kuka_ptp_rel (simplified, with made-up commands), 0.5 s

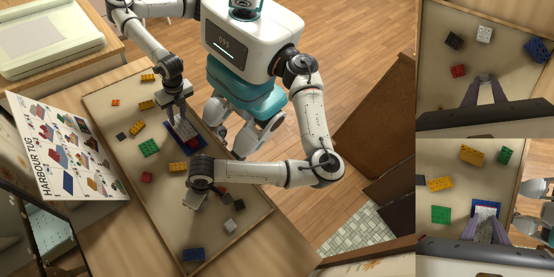R joints 101 17 -99 112 -83 81 8, 349 -17 60, 1 0 -100, -100 8 -1, 38. L joints 79 54 -80 96 -96 92 -28, 480 296 25, 0 0 -100, 94 35 0, 31. Torso joints 266. Base. Camera 638 489 816, -36 -40 -84, -77 64 2

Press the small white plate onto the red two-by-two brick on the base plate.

R: PTP_REL {A1 1.88, A2 0.42, A3 2.04, A4 0.46, A5 2.37, A6 1.76, A7 -0.05}
L: PTP_REL {A1 0.06, A2 0.30, A3 0.05, A4 0.66, A5 -0.03, A6 0.02, A7 0.35}
L: GRIP(20.7)
